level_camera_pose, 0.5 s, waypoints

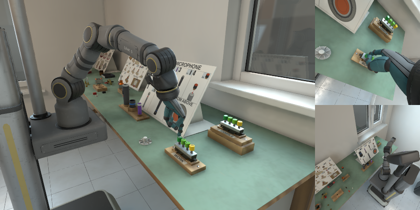R 25 279 551, -39 91 -11, 88 41 25, 0, tips 27 65 79, 24 92 102, 4 34 53. Base. Camera 379, 0 33 94, 100 1 0
R506570388461591489588541525000t500500500i500500500m500500500 B500500500

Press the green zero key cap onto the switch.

R506567388459591489588542524000i500501500
